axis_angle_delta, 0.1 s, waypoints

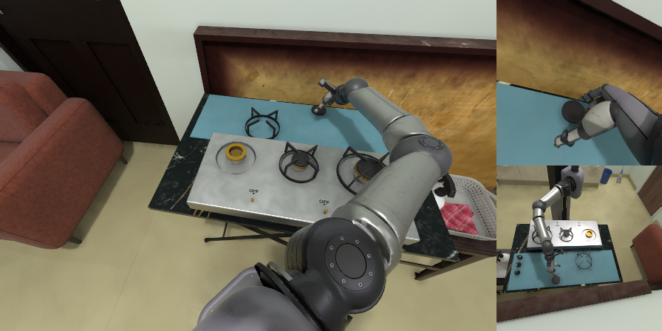R 415 -683 798, 44 15 -88, 32 -95 0, 52, tips 12 -5 105, 12 84 106, 5 36 62, -9 34 55. Base. Head -40 55. Camera 105 -49 1295, 44 -37 -82, -64 -77 0

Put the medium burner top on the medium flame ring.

position: 1.7 -4.6 -2.2; rotation: 0.07 -0.29 -0.96 11.6; gripper: 5.2; thumb: 0.0 0.0 0.0; index: 0.0 -0.1 0.0; middle: 0.0 0.0 -0.1; ring: 0.0 0.0 -0.1
base: 0.0 0.0 0.0
head: 0.1 0.0
